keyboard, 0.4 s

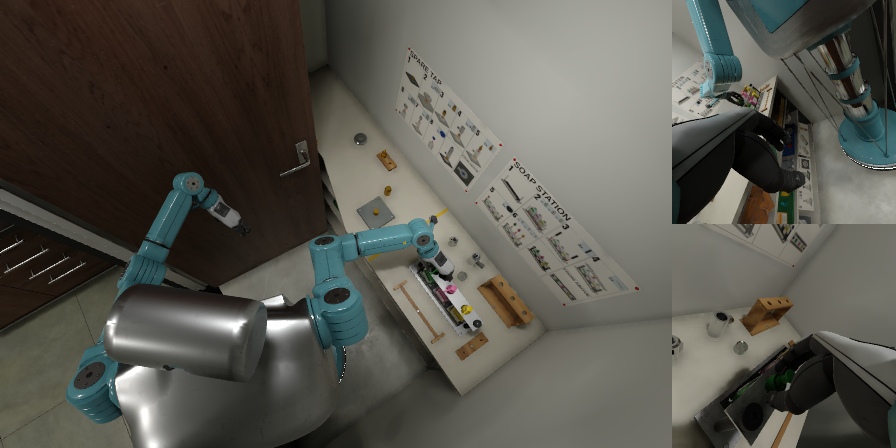R 318 1182 268, 3 100 -2, 73 -4 -68, 30, tips 15 24 124, 24 69 125, 7 69 125. L -351 1098 391, 3 100 -2, -88 3 48, 45, tips 16 -17 125, 24 -76 126, 6 -77 126. Base. Camera 2169, -2 94 34, 100 2 0

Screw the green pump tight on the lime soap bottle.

R> x11 thumb 1 5 0 index -1 -4 0 middle 0 -5 0 L> x1
